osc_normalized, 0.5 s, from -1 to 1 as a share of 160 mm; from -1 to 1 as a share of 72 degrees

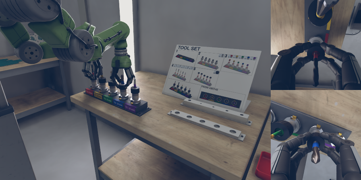R 417 -80 113, 0 0 -100, 38 -93 -1, 18, tips 19 -17 146, 18 17 145, -18 17 145, -18 -17 146. L 416 166 113, 0 0 -100, -100 -6 0, 18, tips 19 17 145, 18 -17 146, -18 -17 145, -18 18 145. Base. Camera -160 -694 425, 68 63 -38, 67 -75 -4

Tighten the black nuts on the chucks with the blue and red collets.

[-0.001, -0.003, -0.001, -0.002, 0.000, -0.772, 0.96, -0.001, 0.016, -0.012, 0.000, -0.029, -0.019, 0.000, -0.028, -0.019, 0.000, 0.029, -0.019, 0.001, 0.002, -0.002, 0.000, 0.003, -0.800, 0.96, -0.005, -0.019, -0.010, 0.000, 0.029, -0.013, 0.000, 0.027, -0.013, 0.000, -0.028, -0.013, 0.000, 0.000, 0.000]
